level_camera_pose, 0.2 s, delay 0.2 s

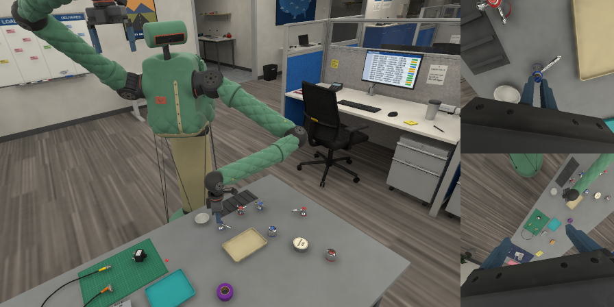R -384 97 921, 0 100 0, 100 0 -10, 110. L -103 842 896, 0 100 -1, 7 -1 -100, 13. Camera 902, -3 49 87, 100 6 0
R404524480500600500600500490110 L474710474500600499507499400013

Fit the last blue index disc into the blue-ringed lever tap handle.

L475712474500600499507499400011
